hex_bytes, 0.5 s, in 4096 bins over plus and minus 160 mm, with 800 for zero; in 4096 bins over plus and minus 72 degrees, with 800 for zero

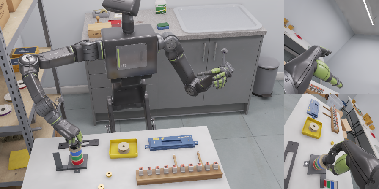R -344 1039 1092, -1 100 2, 95 1 -33, 26, tips 13 26 124, 24 68 125, 5 67 125, -10 42 56, -22 42 51. L 274 796 1253, -90 -10 -42, -43 29 85, 96, tips 15 12 123, 21 -106 124, 4 -106 125, -13 -107 122, -28 -104 102. Base. Camera 2023, -2 58 82, 100 3 0

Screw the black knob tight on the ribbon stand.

8008108037F58049CBE237FC7FC80D800800800800800800800800800800800800800800800800800800000800800800800800800800800800800800800800800800800800800
